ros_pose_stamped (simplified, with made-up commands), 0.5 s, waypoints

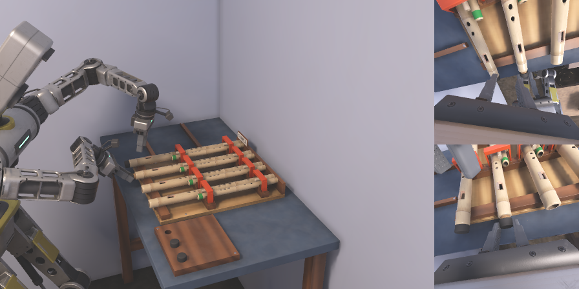R 355 244 54, 65 29 -70, 41 -91 0, 27. L 399 307 148, -17 2 -98, -10 -100 0, 40. Base. Camera 744 -1320 988, -4 89 -45, 100 4 0
right_pose: {position: {x: 0.3553, y: 0.2438, z: 0.0535}, orientation: {x: -0.902, y: -0.195, z: -0.377, w: 0.080}}
right_gripper: {position: 0.0267}
left_pose: {position: {x: 0.3987, y: 0.3067, z: 0.1476}, orientation: {x: -0.995, y: 0.048, z: 0.088, w: 0.006}}
left_gripper: {position: 0.0400}
base: {forward: 0.0000, left: 0.0000, turn_left: 0.000}

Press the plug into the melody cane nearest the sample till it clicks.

right_pose: {position: {x: 0.3451, y: 0.2383, z: 0.0524}, orientation: {x: -0.902, y: -0.195, z: -0.377, w: 0.080}}
right_gripper: {position: 0.0378}
left_pose: {position: {x: 0.3988, y: 0.3066, z: 0.1475}, orientation: {x: -0.995, y: 0.048, z: 0.088, w: 0.006}}
base: {forward: -0.0002, left: -0.0001, turn_left: 0.000}
